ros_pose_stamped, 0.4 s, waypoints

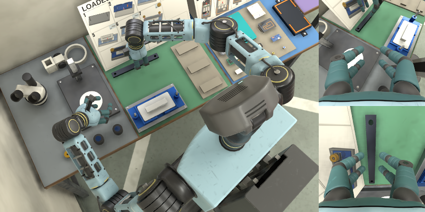R 557 -109 844, 0 0 -100, -96 30 0, 32, tips 18 -24 131, 19 24 131, -19 24 131, -19 -24 131. L 480 135 913, 18 -69 -71, -97 -25 0, 34, tips 19 25 131, 19 -25 131, -19 -25 131, -19 25 131. Base. Camera 24 297 2151, 24 -24 -94, -69 -72 1
right_pose: {position: {x: 0.5566, y: -0.1086, z: 0.8437}, orientation: {x: -0.593, y: 0.805, z: 0.001, w: 0.002}}
right_gripper: {position: 0.0315}
right_thumb: {thumb_x: 0.0184, thumb_y: -0.0240, thumb_z: 0.1310}
right_index: {index_x: 0.0186, index_y: 0.0238, index_z: 0.1308}
right_middle: {middle_x: -0.0186, middle_y: 0.0240, middle_z: 0.1311}
right_ring: {ring_x: -0.0186, ring_y: -0.0241, ring_z: 0.1307}
left_pose: {position: {x: 0.4799, y: 0.1350, z: 0.9134}, orientation: {x: 0.732, y: -0.563, z: 0.302, w: 0.236}}
left_gripper: {position: 0.0341}
left_thumb: {thumb_x: 0.0186, thumb_y: 0.0252, thumb_z: 0.1309}
left_index: {index_x: 0.0186, index_y: -0.0251, index_z: 0.1312}
left_middle: {middle_x: -0.0186, middle_y: -0.0254, middle_z: 0.1312}
left_ring: {ring_x: -0.0186, ring_y: 0.0249, ring_z: 0.1314}
base: {forward: 0.0000, left: 0.0000, turn_left: 0.000}

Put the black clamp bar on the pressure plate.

right_pose: {position: {x: 0.5547, y: -0.1089, z: 0.8135}, orientation: {x: -0.593, y: 0.805, z: -0.004, w: -0.002}}
right_thumb: {thumb_x: 0.0184, thumb_y: -0.0243, thumb_z: 0.1310}
right_index: {index_x: 0.0186, index_y: 0.0246, index_z: 0.1308}
right_middle: {middle_x: -0.0186, middle_y: 0.0242, middle_z: 0.1311}
right_ring: {ring_x: -0.0186, ring_y: -0.0239, ring_z: 0.1307}
left_pose: {position: {x: 0.4801, y: 0.1349, z: 0.9133}, orientation: {x: 0.732, y: -0.564, z: 0.302, w: 0.236}}
left_gripper: {position: 0.0339}
left_thumb: {thumb_x: 0.0186, thumb_y: 0.0253, thumb_z: 0.1309}
left_index: {index_x: 0.0186, index_y: -0.0252, index_z: 0.1311}
left_middle: {middle_x: -0.0186, middle_y: -0.0253, middle_z: 0.1313}
left_ring: {ring_x: -0.0186, ring_y: 0.0248, ring_z: 0.1314}
base: {forward: 0.0000, left: 0.0001, turn_left: 0.000}
